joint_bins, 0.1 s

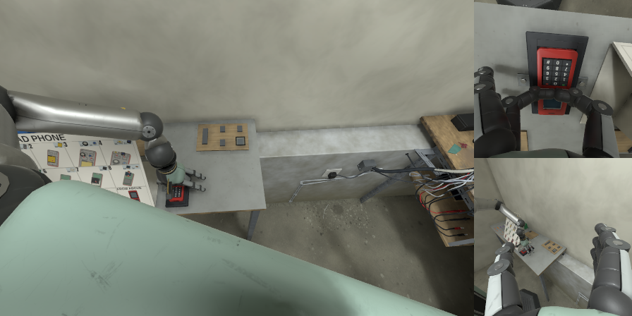R joints -21 60 61 129 -59 46 167, 398 -293 553, 42 90 -15, 91 -42 2, 126, tips 0 -75 145, 23 74 147, 0 74 147, -23 74 147. L joints 62 66 -104 116 -60 -28 67, 333 327 23, -1 3 -100, -38 93 3, 0, tips 0 10 125, 23 -94 136, 0 -4 126, -23 -94 136. Torso joints 843. Base. Head 19 60. Camera 112 18 753, 47 16 -86, 32 -95 0

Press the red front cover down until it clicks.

128 128 129 128 127 128 128 255 128 128 128 128 128 128 128 128 128 128 128 128 130 129 129 131 125 128 131 9 128 131 128 128 125 126 128 124 129 128 125 126 128 128 128 128 128 128
